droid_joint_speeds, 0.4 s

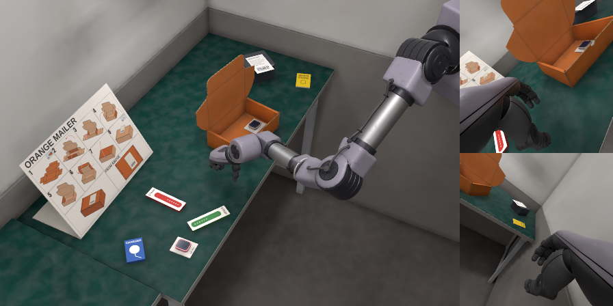R joints -24 9 128 17 -56 -11, 379 -260 916, 20 6 -98, 94 26 21, 36, tips 15 21 124, 23 72 125, 5 72 125, -13 73 121, -34 73 109. L joints -19 51 93 44 -36 10, 398 552 861, 0 0 -100, -100 -6 0, 57, tips 15 -11 124, 24 -83 125, 5 -83 125, -11 -41 66, -27 -38 59. Torso joints 551. Base. Camera -567 1194 2112, 58 -39 -71, -56 -83 0

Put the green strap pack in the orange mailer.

[0.00, 0.00, 0.00, 0.00, 0.00, 0.00, 0.63, 0.000, 0.000, 0.000, 0.000, 0.000, 0.000, 0.000, 0.000, 0.000, 0.000, 0.000, 0.000, 0.000, 0.000, 0.000, -0.24, 0.45, -0.48, 1.51, 0.44, -1.29, 0.40, 0.000, 0.000, 0.000, 0.000, 0.000, 0.000, 0.000, 0.000, 0.000, 0.000, 0.000, 0.000, 0.000, 0.000, 0.000, 0.000, 0.000, 0.000, 0.000]
